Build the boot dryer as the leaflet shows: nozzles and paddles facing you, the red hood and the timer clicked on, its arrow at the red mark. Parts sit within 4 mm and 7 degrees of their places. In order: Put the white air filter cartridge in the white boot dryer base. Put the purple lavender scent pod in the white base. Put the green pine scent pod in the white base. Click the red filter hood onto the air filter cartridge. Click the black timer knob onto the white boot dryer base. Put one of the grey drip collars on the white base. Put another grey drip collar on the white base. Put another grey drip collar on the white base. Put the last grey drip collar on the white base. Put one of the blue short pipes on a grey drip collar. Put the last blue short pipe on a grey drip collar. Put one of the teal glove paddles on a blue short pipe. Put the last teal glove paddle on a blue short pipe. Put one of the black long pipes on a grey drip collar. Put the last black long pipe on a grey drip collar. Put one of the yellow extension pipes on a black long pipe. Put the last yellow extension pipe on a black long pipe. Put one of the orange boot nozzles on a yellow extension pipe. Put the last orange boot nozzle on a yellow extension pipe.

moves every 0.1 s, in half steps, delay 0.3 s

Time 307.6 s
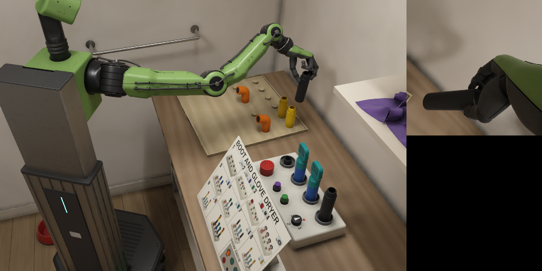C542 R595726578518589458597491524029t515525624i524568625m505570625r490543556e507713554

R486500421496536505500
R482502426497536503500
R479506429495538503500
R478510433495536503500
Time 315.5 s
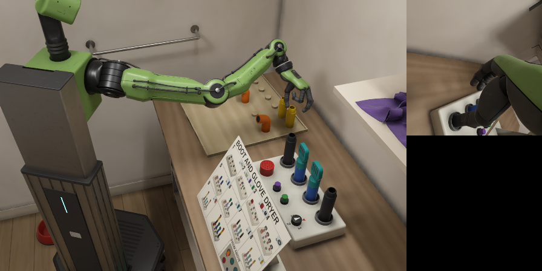C542 R585740556495594467584486448053t515513624i524581625m506581625r490540566e508715542

R501528602520476487500
R497532601520478487500
R495536601520476487500
R492542596518476489500
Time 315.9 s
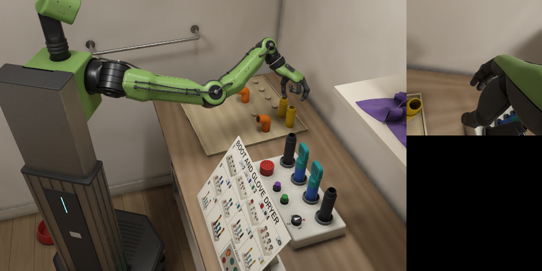C542 R587745579510598481591484462053t515513624i524582625m506581625r490540566e505721549

R491548581515480492500
R491550564514484494500
R494546542510488495500
R498540522505492497500
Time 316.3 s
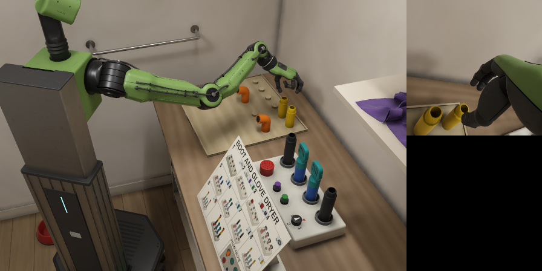C542 R586754600520598497595480476053t515513624i524582625m506581625r490540566e502728555

R500524508
hold
hold
hold
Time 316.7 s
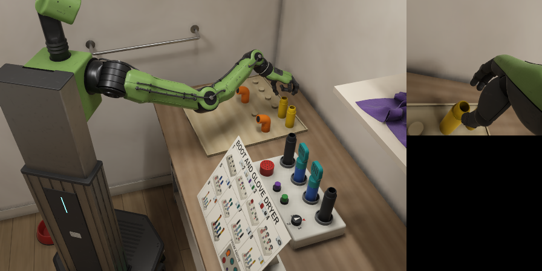C542 R585763608523597505596478482053t515513624i524582625m506581625r490540566e499733557

R500518500500498500500
R500538500500496500500t500505500i500496500m500496500
R500550500500496500500i500495500m500495500
R500548500500494500500t500505500i500495500m500495500
R500540500t500504500i500495500m500495500
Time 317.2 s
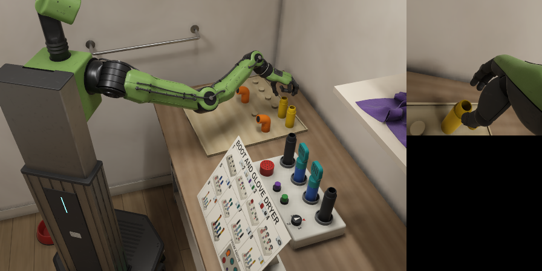C542 R585765609523597505596478483053t515513624i524582625m506581625r490540566e499734557

R500528500500496500500t500504500i500496500m500495500
R500514500t500504500i500496500m500495500
R498504499t500504500i500496500m500495500
Rt500504500i500496500m500495500
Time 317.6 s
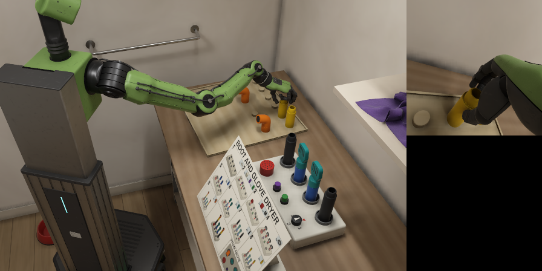C542 R585775609522597506597479486042t515518624i524576625m506575625r490540566e497737556

Rt500499500i500496500m500500499
R500500500t501508498m500496498
Rt502525493i499491498m499489496r500500497
Rt504539485i498484495m499482493
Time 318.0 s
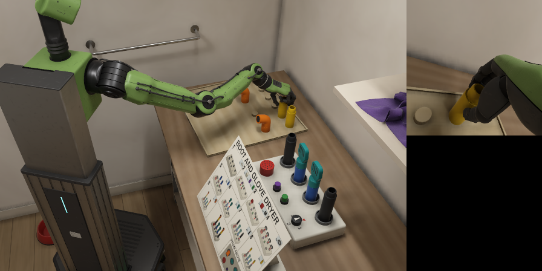C542 R585777609522597506597479487034t515521625i524571625m506570626r490540566e497737556

Rt504540484i497481494m499480492r500500497
R500484500i497479494m500479492r500500497
R500458500498504499500t504539484r500500497
R499432496498506499500t504540483r500500497
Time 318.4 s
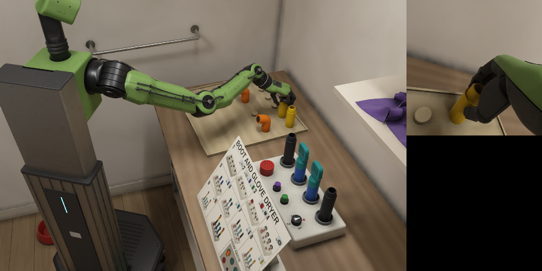C542 R585777609522597506597479487030t515524624i524570625m506569625r490540564e497737556

R501412490497506497500i498481494m499481492r500500497
R505402483495504496500
R511400476495504496500r500501498
R515402469497506495500
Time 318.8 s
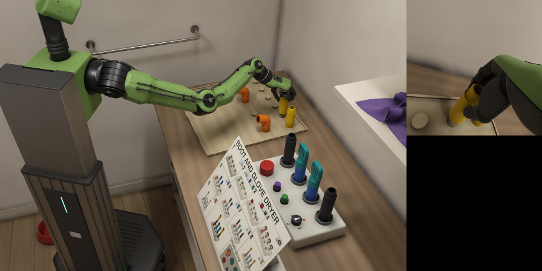C542 R585769608523597504596478485029t515523624i524569625m507567625r490540560e498735556

R518404461500508494500
R521408456500508492500r499501499
R523412452500510492500
R521416450502510492500
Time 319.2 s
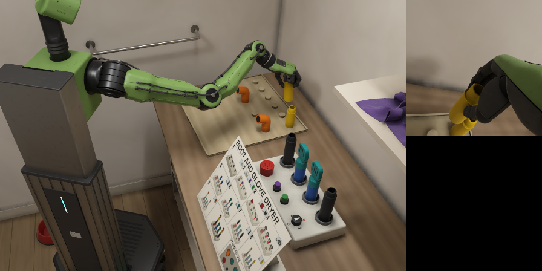C542 R587747603526597500595474482029t515524624i524569625m507567625r490541557e502727555

R521422450502510492500
R519434451504508495500
R516446459504508495500
R510464472
